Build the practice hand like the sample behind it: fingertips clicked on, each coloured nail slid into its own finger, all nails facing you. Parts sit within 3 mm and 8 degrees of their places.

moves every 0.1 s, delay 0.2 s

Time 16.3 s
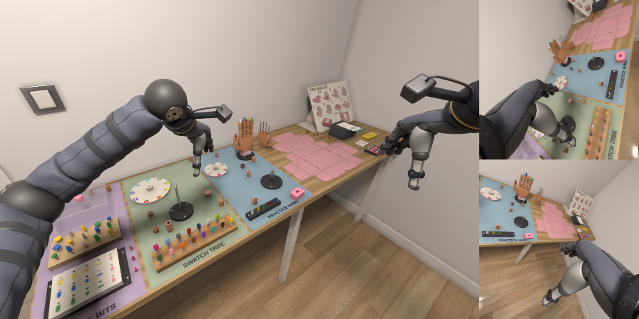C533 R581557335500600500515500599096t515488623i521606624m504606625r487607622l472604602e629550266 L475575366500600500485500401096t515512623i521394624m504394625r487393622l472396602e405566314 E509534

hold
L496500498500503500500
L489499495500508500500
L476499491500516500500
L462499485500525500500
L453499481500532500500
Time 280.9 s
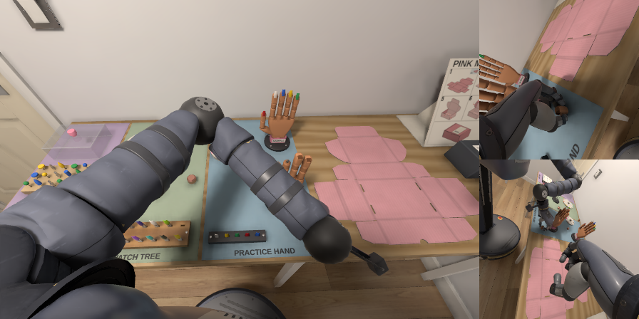C549 R629568293500600500408500540014t517526606i517567608m506543574r490540566l479539560e637541213 L545631305486599507454500411019t515470624i523437625m506436625r490458559l478460554e481563331 E519550

Lm500499500r500502504
Lr500501503l501501503
L500498500
L500492500r500500502l501500502
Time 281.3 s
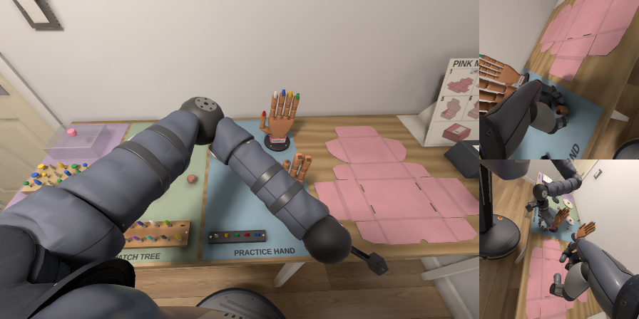C549 R629568293500600500408500540014t517526606i517567608m506543574r490540566l479539560e637541213 L545631305486599507454500411027t515474624i524432625m506432625r490460562l478461557e481563331 E519550

L500483500
L499468500
L500453500e497475504
L500442500e498465504
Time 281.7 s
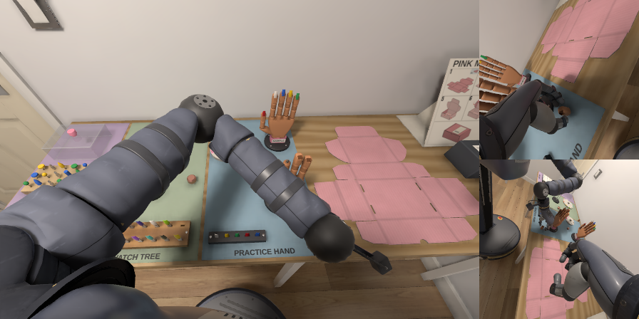C549 R629568293500600500408500540014t517526606i517567608m506543574r490540566l479539560e637541213 L545628305486599507454500411027t515474624i524432625m506432625r490460565l479461560e480561331 E519550

L499436501e496449501
L498435503500501500500r500500501e492434497
L496436506500502500500e485441496
L489441514500505501500e471460501
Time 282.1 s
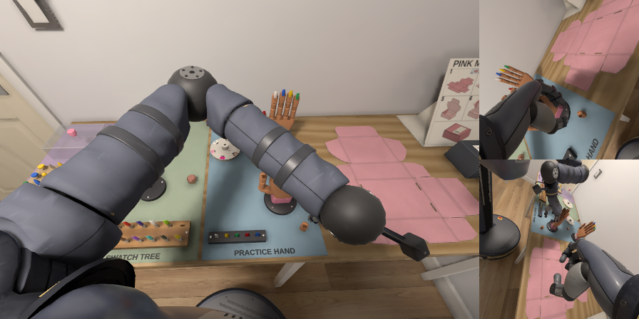C549 R629568293500600500408500540014t517526606i517567608m506543574r490540566l479539560e637541213 L544604305486599508454500411027t515474624i524432625m506432625r490460566l479461560e479545332 E519550

L481449524500509502500e457474505
L473461536501513501500
L467472544502517501500
L463482549502519502500
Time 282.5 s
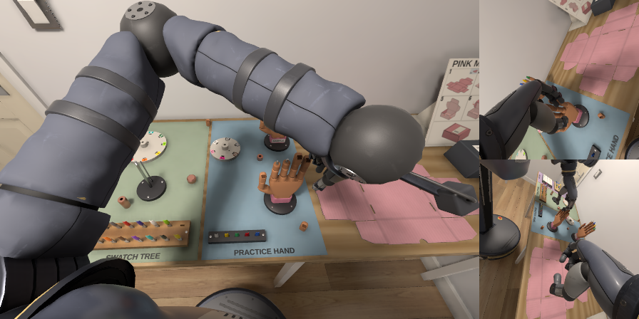C549 R629568293500600500408500540014t517526606i517567608m506543574r490540566l479539560e637541214 L540578311486599509447500415027t515474624i524432625m506432625r490460566l479461560e467526333 E519550

L461490551502519502500e428523502
L461496553502519502500
L461501553502519502500
L461505553502518502500
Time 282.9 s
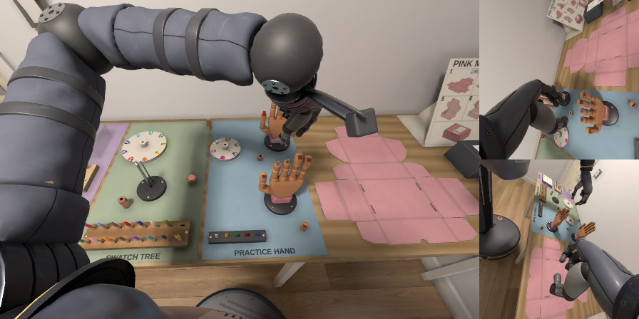C549 R629568293500600500408500540014t517526606i517567608m506543574r490540566l479539560e637541213 L525569332487598515426501432027t515474624i524432625m506432625r490460566l479461560e436530335 E519550

L461509552502517501500
L462512552502517501500
L463515552503516501500
L464519552503515501500e480513489
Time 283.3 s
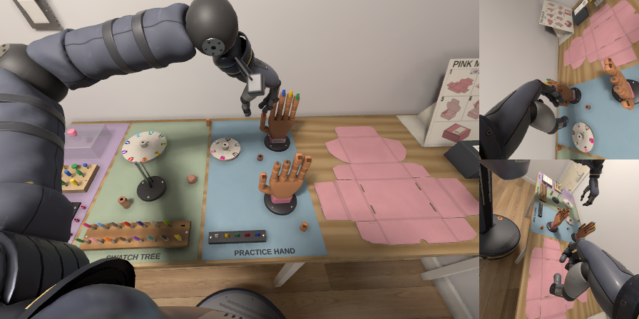C549 R629568293500600500408500540014t517526606i517567608m506543574r490540566l479539560e637541213 L506572358490597521410500457027t515474624i524432625m506432625r490460566l479461560e409543327 E519550

L465521551502515501500
L465522550502515500500
L465523550503515500500
L465525550503514501500
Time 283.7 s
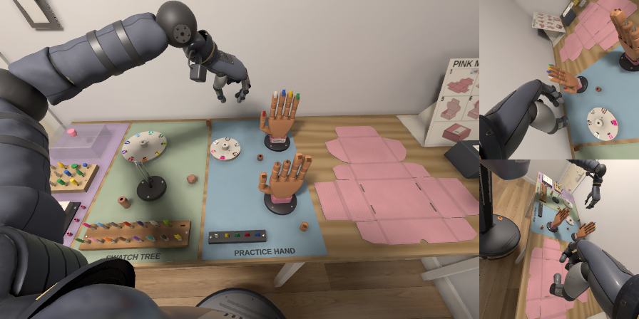C549 R629568293500600500408500540014t517526606i517567608m506543574r490540566l479539560e637541213 L492579378494597525403500476027t515474624i524432625m506432625r490460566l479461560e403547324 E519550

L466527549503514501500
L467531547503513501500
L470536543502512501500
L478541532502509500500
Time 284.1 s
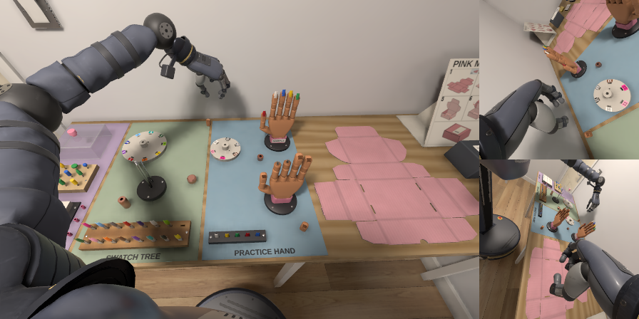C549 R629568293500600500408500540014t517526606i517567608m506543574r490540566l479539560e637541213 L477590399500596528400501497027t515474624i524432625m506432625r490460566l479461560e406554326 E519550

L486545521502506500500e521515507
L492547510e514516504
L497545503e509518501
L500534500
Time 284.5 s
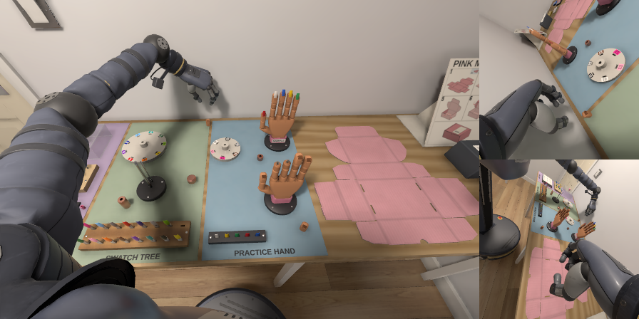C549 R629568293500600500408500540014t517526606i517567608m506543574r490540566l479539560e637541213 L467607413504595530401501511027t515474624i524432625m506432625r490460566l479461560e417561331 E519550

L500520500
L500509500
L500505500
hold
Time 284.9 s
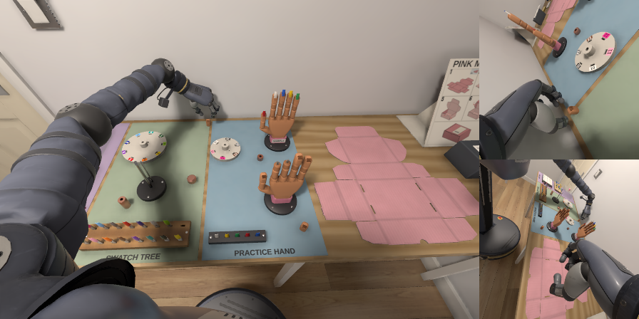C549 R629568293500600500408500540014t517526606i517567608m506543574r490540566l479539560e637541213 L466622414504595531401500511027t515474624i524432625m506432625r490460566l479461560e420568331 E519550

hold
hold
hold
hold
L500503499500498500500
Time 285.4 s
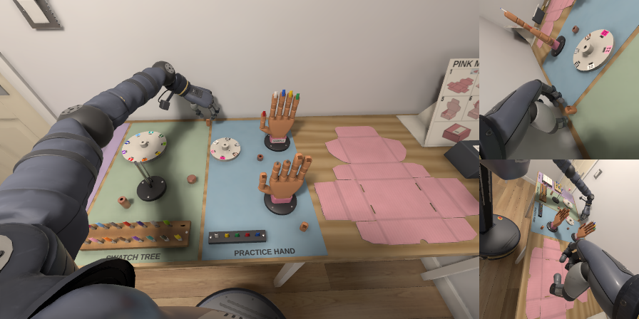C549 R629568293500600500408500540014t517526606i517567608m506543574r490540566l479539560e637541213 L466624415504595531401500511027t515474624i524432625m506432625r490460566l479461560e420568331 E519550

L501508499500496500500
L501514500499495501500
L500517500500496501500t500498500i500503500m500502500
L500514500500498500500t501495499i500502499r500499499l500500499
L500509500t500498500i500502500m500502500r500499500
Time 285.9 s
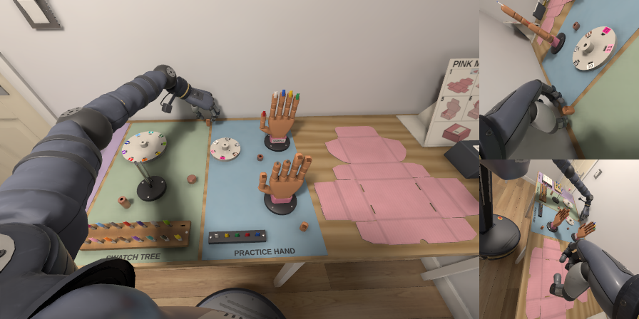C549 R629568293500600500408500540014t517526606i517567608m506543574r490540566l479539560e637541213 L467627414502595530400500506027t515474624i524432625m506432625r490460566l479461560e420570331 E519550

L500505500t500496499i500502499m500502499r500500499
Lt500501500i500501500m500501500r500500501
hold
Lt500498501i500502501m500503501l500500501
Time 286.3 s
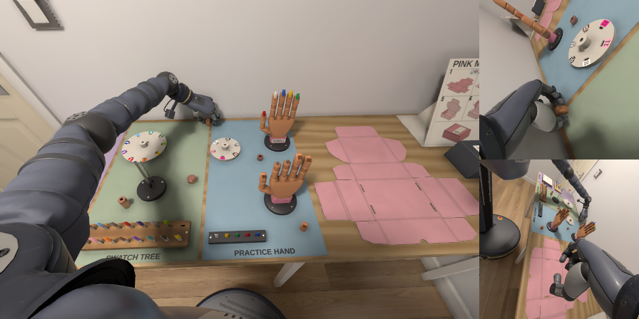C549 R629568293500600500408500540014t517526606i517567608m506543574r490540566l479539560e637541213 L467632414501595530400500505022t515471624i524434625m506434625r490460566l479461559e421572330 E519550

L500499500i500503500m500505500
Lt500496500i500504500m500505500
Lt500496500i500505500m500504500r500500499
Lt500496499i500501500m500501499l501500499
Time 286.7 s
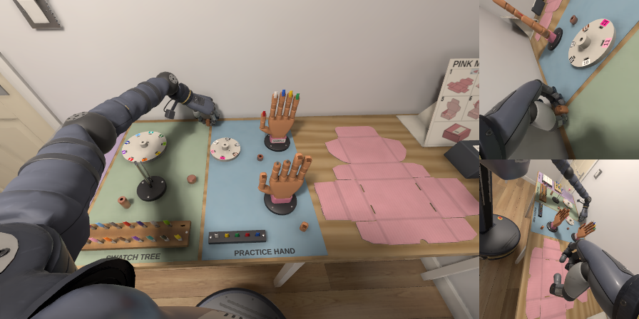C549 R629568293500600500408500540014t517526606i517567608m506543574r490540566l479539560e637541213 L467632414501595531400500505016t515469625i524437625m506438625r490460567l478461560e421572330 E519550

Lt500494498i500501499m500502498r500500497l501500497
Lr500500497
Lt500493498i499504499m500504499r500500497l500500497
Lr500500497l500500498
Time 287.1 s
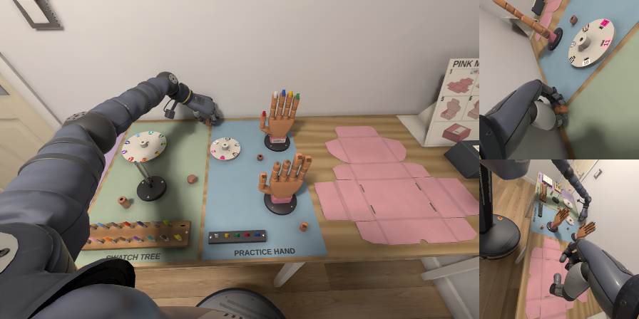C549 R629568293500600500408500540014t517526606i517567608m506543574r490540566l479539560e637541213 L467632414501595531400500505014t515467624i524438625m506439625r490460565l479461558e421572330 E519550

Lr500500497l500500498
hold
L500499500t501493499r500499498l500499498
L500493500
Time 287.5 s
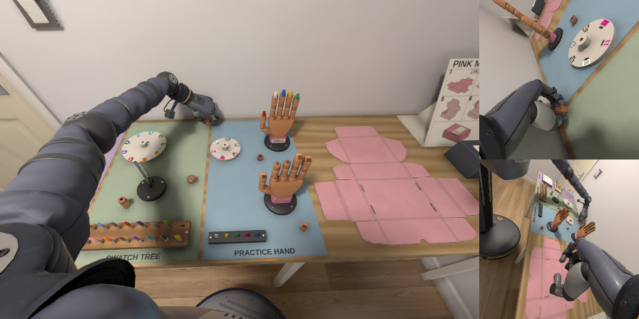C549 R629568293500600500408500540014t517526606i517567608m506543574r490540566l479539560e637541213 L467632414501595531400500505014t515467624i523438625m506440625r490460561l479461555e421572330 E519550

L500485500
L500477499
L502472498
L507474492500502500500e490487500
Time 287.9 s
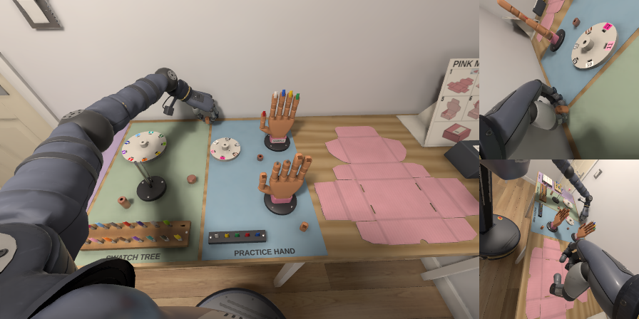C549 R629568293500600500408500540014t517526606i517567608m506543574r490540566l479539560e637541213 L467627414501595531400500505013t515467625i523438625m506440625r490459560l478460554e420571330 E519550

L514481483500505500500e487490497
L524488471500509500500e485495494
L533494461500512500500e487500494
L538497456500514500500e491502495
